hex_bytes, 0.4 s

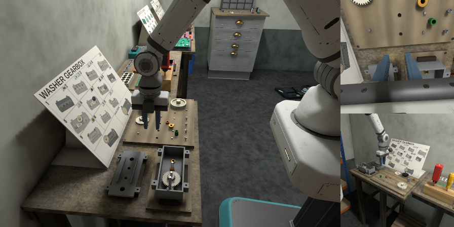R -58 434 559, 0 100 -1, 100 0 -8, 29. Base. Camera 517, 1 57 82, 100 -1 0

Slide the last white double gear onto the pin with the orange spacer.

BE260F81A80C81481AB63800800800
